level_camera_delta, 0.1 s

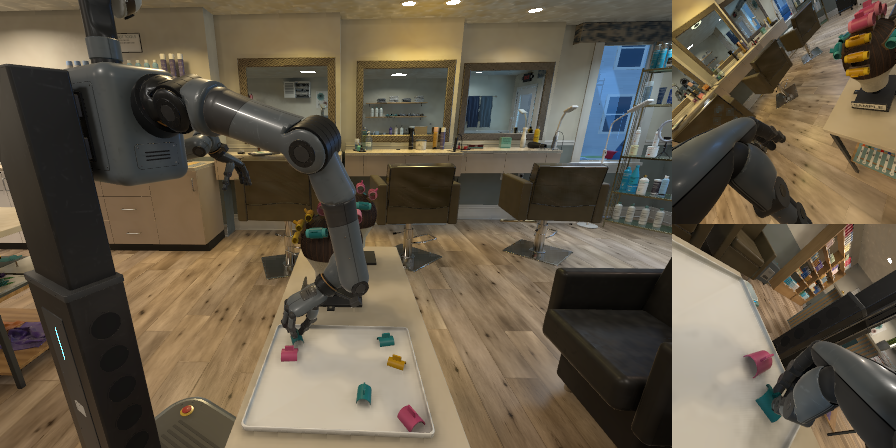R -107 531 734, -22 96 18, -89 -12 -44, 0, tips 17 36 124, 24 54 125, 6 51 124, -13 41 66. L -394 235 1266, 0 100 0, -51 0 -86, 96, tips 17 13 122, 29 -106 123, 6 -107 125, -18 -107 121. Base. Camera 568, 0 30 95, 100 1 0

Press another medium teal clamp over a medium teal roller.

R501478501500503501499t502519492i499492497m500491495r500500497 L500500500 B500500500
